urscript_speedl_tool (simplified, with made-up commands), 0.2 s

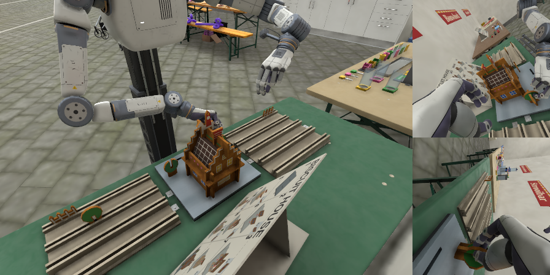R 21 549 692, 46 68 -57, 81 -6 58, 2, tips 14 37 124, 23 53 126, 6 54 125, -10 43 56, -22 42 51. L 189 345 681, -14 97 -18, 61 23 76, 31, tips 15 -24 124, 24 -70 125, 7 -70 125, -10 -40 66, -21 -39 60. Base. Camera 618, -2 63 78, 100 4 0

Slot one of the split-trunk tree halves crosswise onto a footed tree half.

right: speedl(in_tool([0.016, -0.001, 0.014, 0.00, 0.00, 0.00]), a=5)
right: rq_move(254)
right: set_thumb([0.000, 0.000, 0.000])
right: set_index([0.000, 0.000, 0.000])
right: set_middle([0.000, 0.000, 0.000])
right: set_ring([0.000, 0.000, 0.000])
right: set_little([0.000, 0.000, 0.000])
left: speedl(in_tool([0.000, 0.000, 0.000, 0.00, 0.00, 0.00]), a=5)
left: rq_move(172)
left: set_thumb([0.000, 0.000, 0.000])
left: set_index([0.000, 0.000, 0.000])
left: set_middle([0.000, 0.000, 0.000])
left: set_ring([0.000, 0.000, 0.000])
left: set_little([0.000, 0.000, 0.000])
set_base([0.000, 0.000, 0.00])
